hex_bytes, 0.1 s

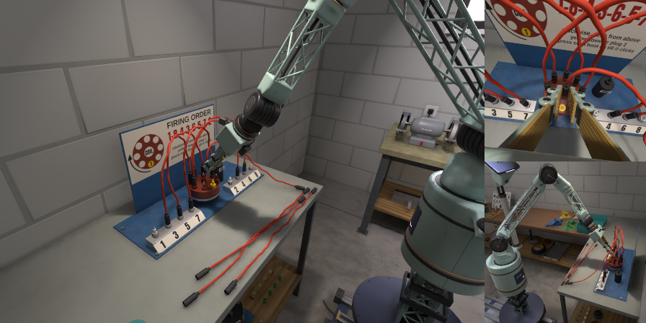R -112 478 868, -52 77 37, 59 0 81, 15. Base. Camera 661, 1 47 88, 100 -2 0

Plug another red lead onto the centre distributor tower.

82E7FF832800800800FFF800800800
